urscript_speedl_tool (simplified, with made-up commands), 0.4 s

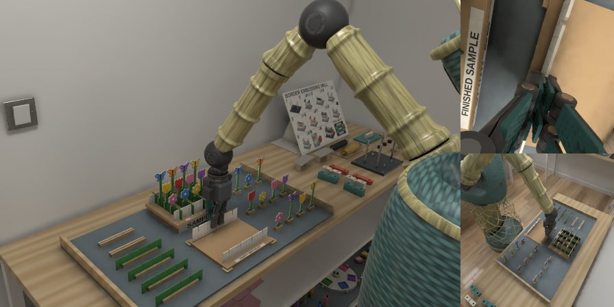R -7 772 1150, 0 100 -4, 71 -3 -70, 2. Base. Camera 833, 2 42 91, 100 -5 0

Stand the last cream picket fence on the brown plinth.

speedl(in_tool([0.000, -0.001, 0.005, 0.00, 0.00, 0.00]), a=5)
rq_move(255)
set_base([0.000, 0.000, 0.000])
